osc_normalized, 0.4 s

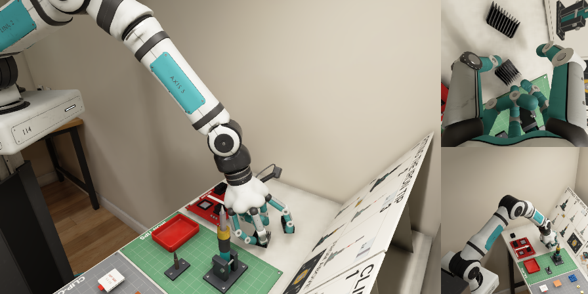R 724 -120 856, 29 -10 -95, -35 -94 0, 44, tips 0 -49 147, 66 -21 147, 12 17 147, -12 17 147, 20 7 93. Base. Camera 692 -627 1324, -9 90 -42, 100 8 -5

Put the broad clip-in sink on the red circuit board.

[-0.004, -0.001, -0.067, 0.000, 0.000, 0.000, 0.45, 0.000, 0.000, 0.000, 0.000, 0.000, 0.000, 0.000, 0.000, 0.000, 0.000, 0.000, 0.000, 0.000, 0.000, 0.000, 0.000, 0.000, 0.000]
